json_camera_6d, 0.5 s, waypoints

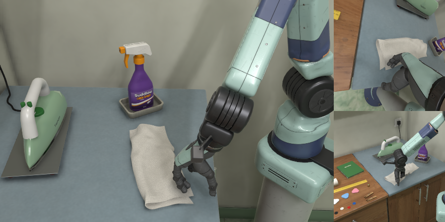R 73 182 795, 26 87 41, -81 -3 58, 57, tips 15 11 124, 23 83 126, 6 83 125, -10 40 66, -22 39 60. Camera 635, 0 -82 -57
{"arm": {"position": [0.073, 0.182, 0.795], "rotation": [-0.521, 0.487, -0.701, -0.813, -0.033, 0.581], "gripper": 0.057, "thumb": [0.015, 0.011, 0.124], "index": [0.023, 0.083, 0.126], "middle": [0.006, 0.083, 0.125], "ring": [-0.010, 0.040, 0.066], "little": [-0.022, 0.039, 0.060]}}

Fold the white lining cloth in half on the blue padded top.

{"arm": {"position": [0.065, 0.187, 0.793], "rotation": [-0.521, 0.487, -0.701, -0.813, -0.033, 0.582], "gripper": 0.057, "thumb": [0.015, 0.011, 0.124], "index": [0.024, 0.083, 0.125], "middle": [0.006, 0.083, 0.126], "ring": [-0.010, 0.040, 0.066], "little": [-0.021, 0.039, 0.060]}}
